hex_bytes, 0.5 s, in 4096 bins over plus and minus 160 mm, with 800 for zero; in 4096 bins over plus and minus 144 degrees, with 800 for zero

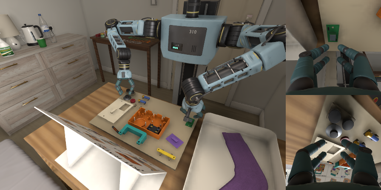R -124 494 710, -1 93 -38, 100 0 -3, 38, tips 19 -27 131, 19 27 131, -19 27 131, -19 -27 131. L 220 494 521, 25 88 40, -85 0 52, 20, tips 19 18 131, 19 -18 131, -19 -18 131, -19 18 131. Base. Camera 563, -3 59 81, 100 4 0

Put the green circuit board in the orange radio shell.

84481C8A5802800807A978008008008008008008008008008008008007F67F77FD800800800D06800800800800800800800800800800800800800800800
